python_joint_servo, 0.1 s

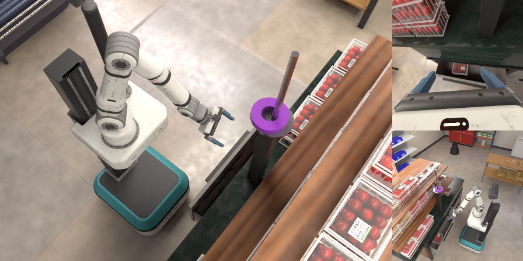R joints -39 12 144 21 -19 5, 428 262 649, 58 32 -75, 27 -94 -19, 110. Torso joints 601. Camera 799 -316 2032, -30 33 -90, 77 63 -3
arm.servo_j([-0.676, 0.217, 2.516, 0.358, -0.333, 0.086])
arm.gripper.move(0.110)
torso.move(0.601)

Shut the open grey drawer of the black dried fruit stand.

arm.servo_j([-0.726, 0.369, 2.508, 0.400, -0.416, 0.124])
